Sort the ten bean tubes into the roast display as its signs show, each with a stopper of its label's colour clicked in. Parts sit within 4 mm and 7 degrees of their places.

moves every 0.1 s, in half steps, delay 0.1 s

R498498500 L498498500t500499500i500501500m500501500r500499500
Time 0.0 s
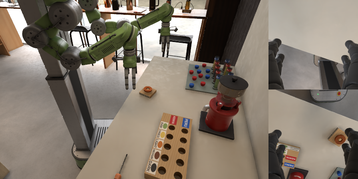C537 R492625434500600500500500600126t518426647i518574647m482574647r482426647e420590432 L553625544500600500500500400126t518574647i518426647m482426647r482574647e479583536

L486500511t500494500i500506500m500506500r500494500
L467504529t500488500i500512500m500512500r500488500
L446506549500508500500t500489500i500512500m500512500r500488500
L433508564500520500500t500491500i500511500m500511500r500489500
L424510572500526500500t500494500i500511500m500511500r500489500
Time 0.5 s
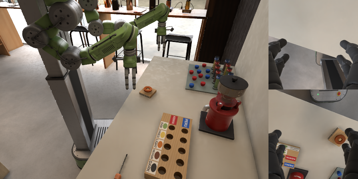C537 R493625434500600500500500600126t518426647i518574647m482574647r482426647e420590432 L545626552500600500496500400107t518562647i518439647m482439647r482561647e474585538

L419512575500530500500t500495500i500511500m500511500r500489500
L419512577500530502500t500495500i500511500m500511500r500489500
L417512579500530502500t500493500i500511500m500511500r500489500
L417512577500530502500t500492500i500511500m500511500r500489500
R498500498 L417512577500530502500t500491500i500512500m500512500r500488500
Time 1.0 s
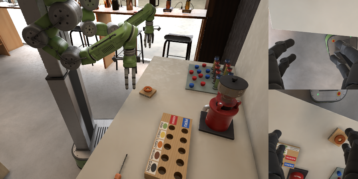C537 R492625434500600500500500600126t518426647i518574647m482574647r482426647e420590432 L524630572501600500469500405081t518552647i518455647m482455647r482545647e458592543

R498500498 L415510577502528502500t500491500i500512500m500512500r500488500
L415510575502528502500t500491500i500512500m500512500r500488500
L412508574500530502500t500492500i500512500m500512500r500488500
L412506574500530502500t500490500i500506500m500506500r500494500
L412504572500530500500t500488500i500505500m500505500r500495500
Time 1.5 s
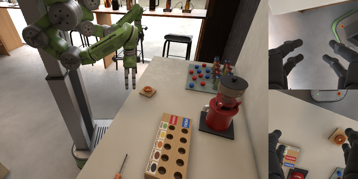C537 R492625434500600500500500600126t518426647i518574647m482574647r482426647e420590432 L502632592501600500444500417050t518538647i518472647m482472647r482528647e447596546

L410502570500530500500t500488500
L407498567502530502500t500495498i500510497m500510497r500490497
L404496563502528502500t500484494i500526490m500526490r500474490
L403490557502528502500t500495499i500505499m500505499r500495499
L400488554500530502500t500501502i500491503m500491503r500509503
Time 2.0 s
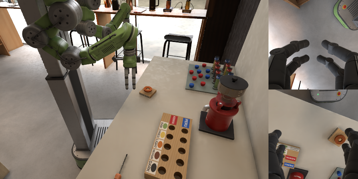C537 R492625434500600500500500600126t518426647i518574647m482574647r482426647e421590432 L477632611501600500424500435014t518520644i518489642m482489642r482511642e440598549

L400484552500530502500t500506503
L400482550500530502500
L399480548502530502500
L397480548502530502500i500499500m500499500r500501500
L399478546502530502500
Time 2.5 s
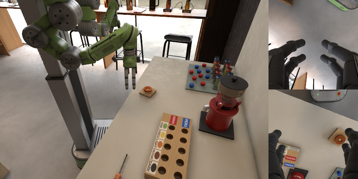C537 R492625434500600500500500600126t518426647i518574647m482574647r482426647e421590432 L451628624501600500409501458032t518524646i518476647m482476647r482524647e434594554

L399476546500530502500
L402478543500530502500
L408478540502530502500
L419480534502530502500
L434484527500528500500
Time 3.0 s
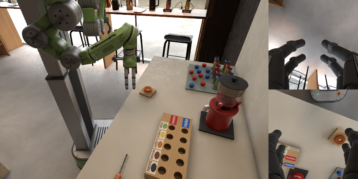C537 R492625434500600500500500600126t518426647i518574647m482574647r482426647e421590432 L425623636501600500401501484032t518524646i518476647m482476647r482524647e427589563

L459490518500522500500
L483494507
hold
hold
hold
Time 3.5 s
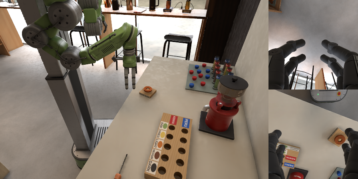C537 R492625434500600500500500600126t518426647i518574647m482574647r482426647e420590432 L417622639501600500400501497032t518524646i518476647m482476647r482524647e424586568

L500498498
L499498496
hold
hold
hold
B500501498
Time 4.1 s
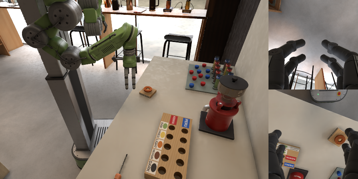C537 R492625434500600500500500600126t518426647i518574647m482574647r482426647e421590432 L418621639500600500400500497032t518524646i518476647m482476647r482524647e424587568

B499503494
B497505489
B495508483
B494511477
B493514471
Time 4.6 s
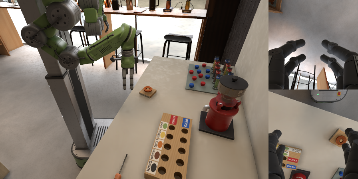C537 R489625433500600500504500600126t518426647i518574647m482574647r482426647e418590434 L423621641500600500400500501032t518524646i518476647m482476647r482524647e426587569

B492516466
B491519461
L500498500 B490521456
B489524450
B488526446
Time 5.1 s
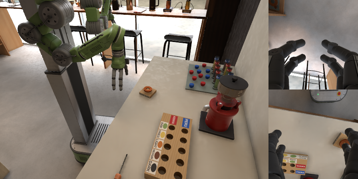C537 R477625432500600500518500598126t518426647i518574647m482574647r482426647e407590442 L441621647500600500401500515032t518524646i518476647m482476647r482524647e433586575

B487528442
B486530437
B485532433
B484535429
B484536426
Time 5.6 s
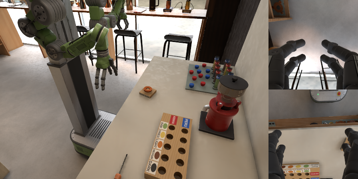C537 R457625434500600500540500592126t518426647i518574647m482574647r482426647e392590458 L471621652500600500407500537032t518524646i518476647m482476647r482524647e447586583

B484537423
B483538421
B482540419
B482541417
B482542415
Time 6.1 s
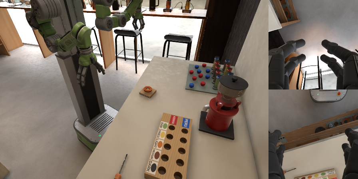C537 R434625442500600500565500576126t518426647i518574647m482574647r482426647e379590484 L510621647500600500422500562032t518524646i518476647m482476647r482524647e467586588

B482542413
B482542412
B481543412
B481543412
B481543413
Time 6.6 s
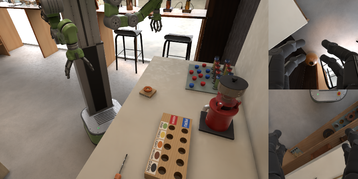C537 R412625460500600500586500551126t518426647i518574647m482574647r482426647e374590517 L550621629500600499446500584032t518524646i518476647m482476647r482524647e490586587

B482542413
B482542414
B482541416
B483540418
B483539420
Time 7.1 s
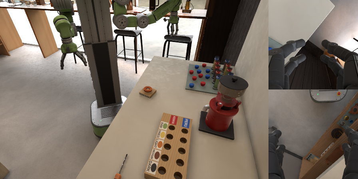C537 R397625482500600500598500522126t518426647i518574647m482574647r482426647e379590549 L581621600500600499475500597032t518524646i518476647m482476647r482524647e511586579

B483537423
B484536426
B485534429
B485533432
B485531436
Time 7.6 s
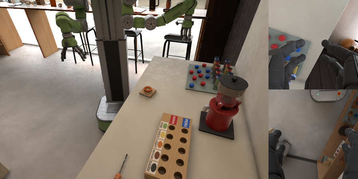C537 R391625503500600500600500497126t518426647i518574647m482574647r482426647e391590574 L598621571500600500500500600032t518524646i518476647m482476647r482524647e527586566

B487529440
B488526444
B489524449
B489522454
B490520459
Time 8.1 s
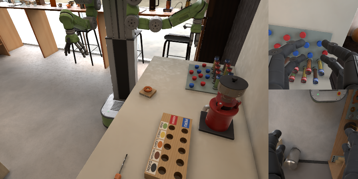C537 R390625523500600500596500474126t518426647i518574647m482574647r482426647e405590591 L607621540499600500523500597032t518524646i518476647m482476647r482524647e536586554

B491517465
B493514470
B494511476
B496509481
B497506487
